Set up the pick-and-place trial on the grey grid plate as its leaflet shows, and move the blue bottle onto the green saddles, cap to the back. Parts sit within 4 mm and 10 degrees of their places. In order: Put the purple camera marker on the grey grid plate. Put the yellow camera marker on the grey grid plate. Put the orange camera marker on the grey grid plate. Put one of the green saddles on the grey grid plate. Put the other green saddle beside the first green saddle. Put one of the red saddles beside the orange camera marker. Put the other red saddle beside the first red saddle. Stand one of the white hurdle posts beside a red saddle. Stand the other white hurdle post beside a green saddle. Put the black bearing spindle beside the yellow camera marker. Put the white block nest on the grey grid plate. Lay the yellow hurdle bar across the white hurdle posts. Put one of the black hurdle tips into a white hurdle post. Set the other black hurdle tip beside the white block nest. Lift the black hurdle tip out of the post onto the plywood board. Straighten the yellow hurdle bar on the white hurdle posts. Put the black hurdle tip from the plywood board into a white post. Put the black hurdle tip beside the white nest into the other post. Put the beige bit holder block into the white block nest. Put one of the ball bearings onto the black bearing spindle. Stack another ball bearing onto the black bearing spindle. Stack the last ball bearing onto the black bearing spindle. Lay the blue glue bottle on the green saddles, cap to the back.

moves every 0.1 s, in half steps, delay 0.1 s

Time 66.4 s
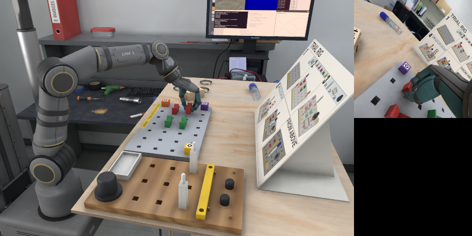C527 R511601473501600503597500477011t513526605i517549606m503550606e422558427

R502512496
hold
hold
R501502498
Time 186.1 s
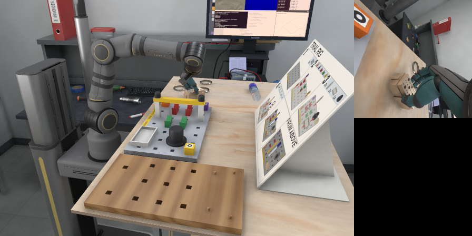C527 R515601514537590523447500585029t513517604i518559605m504560605e438558499

R497426497500534500500i500488497m500493498
R495412491500544500500i500487497
R490408483503550499500e442502427
R486408472503554499500e442506427
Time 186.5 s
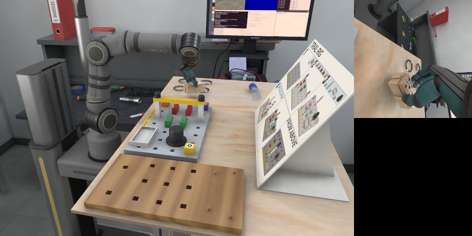C527 R515592514540590517460500592028t513519604i518559605m503560605e433557493

R480418456503554499500
R473430441502554501500
R467446429500554500500
R464460423500554500500
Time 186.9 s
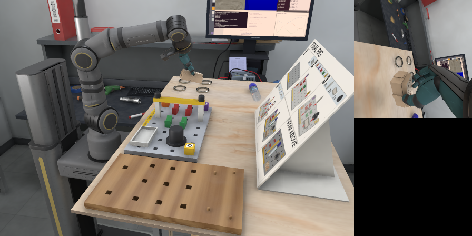C527 R513579508543590505488500599027t512519604i518560605m503558605e424558483

R461472418500554500500
R462480416500554500500
R460486415500554500500
R460490415500552500500
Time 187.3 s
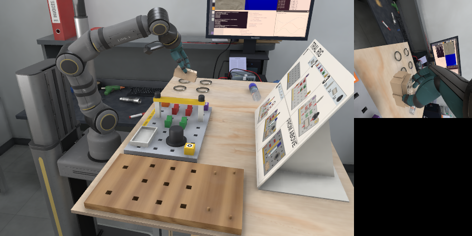C527 R507573495543590493517500599027t512519604i518560605m503558605e413560478

R461494413500552500500
R461496413500552500500
R462496412499554502500
R463496414499554502500
